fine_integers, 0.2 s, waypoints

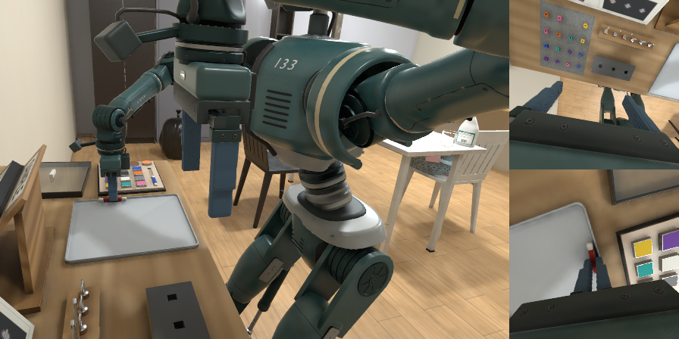R 413 -285 24, -1 1 -100, -8 -100 -1, 9. L 333 316 309, 0 0 -100, 0 -100 0, 110. Base. Camera 428 661 455, -38 -86 -34, -92 37 9
41273,-28538,2419,-31337,1214,103,871,33284,31643,30920,-31414,-19,-6,11000,0,0,0

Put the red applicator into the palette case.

41146,-28799,3970,-31313,1625,88,0,33282,31644,30924,-31415,-19,-9,11000,-4,-2,0
